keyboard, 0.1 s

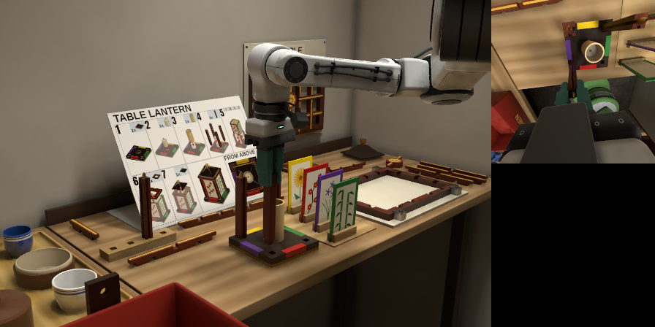R 49 326 1030, 0 100 0, 71 0 71, 17. Base. Camera 511, 0 28 96, 100 0 0

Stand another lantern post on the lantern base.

> d1 f1 x17
